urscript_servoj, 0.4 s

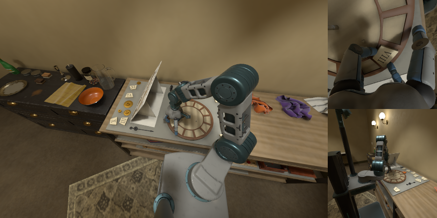R joints 33 -85 23 120 -1 38 -56, 400 174 867, -2 0 -100, -31 95 1, 45, tips 0 -32 157, 103 0 153, 0 32 158, -103 0 153. Torso joints 590. Base. Head 10 55. Camera 11 175 1557, 57 9 -82, 17 -99 0
servoj([0.5838, -1.4859, 0.4000, 2.0953, -0.0204, 0.6589, -0.9765])
rq_move(183)
set_thumb([0.000, -0.032, 0.157])
set_index([0.103, 0.000, 0.153])
set_middle([0.000, 0.032, 0.158])
set_ring([-0.103, 0.000, 0.153])
set_torso([0.590])
set_base([0.000, 0.000, 0.0000])
set_head([0.1665, 0.9601])

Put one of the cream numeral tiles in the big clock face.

servoj([0.5846, -1.4864, 0.4008, 2.0970, -0.0202, 0.6555, -0.9759])
rq_move(169)
set_thumb([0.000, -0.037, 0.157])
set_middle([0.000, 0.037, 0.157])
set_base([0.000, 0.000, -0.0002])
